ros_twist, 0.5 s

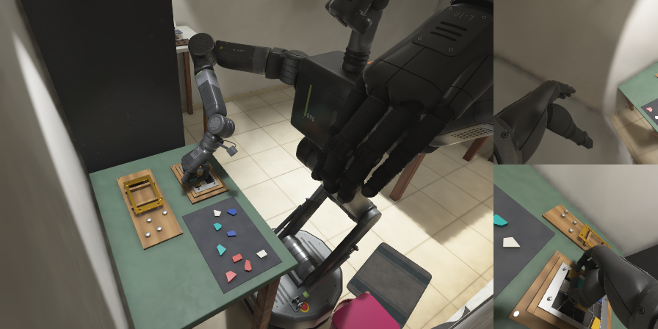R 420 -174 25, 3 0 -100, 100 5 3, 6, tips 18 32 107, 18 60 108, 7 44 65, -10 42 58, -22 41 52. L 455 400 578, 0 0 -100, -100 0 0, 96, tips 15 12 123, 21 -106 124, 4 -106 125, -13 -107 122, -28 -104 102. Base. Camera 689 528 756, -43 -63 -65, -85 52 6

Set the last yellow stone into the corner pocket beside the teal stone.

right_twist: {linear: {x: 0.000, y: 0.001, z: -0.001}, angular: {x: 0.00, y: 0.00, z: 0.00}}
right_gripper: {position: 0.000}
right_thumb: {thumb_x: 0.000, thumb_y: 0.000, thumb_z: 0.000}
right_index: {index_x: 0.000, index_y: 0.000, index_z: 0.000}
right_middle: {middle_x: 0.000, middle_y: 0.000, middle_z: 0.000}
right_ring: {ring_x: 0.000, ring_y: 0.000, ring_z: 0.000}
right_little: {little_x: 0.000, little_y: 0.000, little_z: 0.000}
left_twist: {linear: {x: 0.000, y: 0.000, z: 0.000}, angular: {x: 0.00, y: 0.00, z: 0.00}}
left_gripper: {position: 0.096}
left_thumb: {thumb_x: 0.000, thumb_y: 0.000, thumb_z: 0.000}
left_index: {index_x: 0.000, index_y: 0.000, index_z: 0.000}
left_middle: {middle_x: 0.000, middle_y: 0.000, middle_z: 0.000}
left_ring: {ring_x: 0.000, ring_y: 0.000, ring_z: 0.000}
left_little: {little_x: 0.000, little_y: 0.000, little_z: 0.000}
cmd_vel: {linear: {x: 0.000, y: 0.000}, angular: {z: 0.000}}
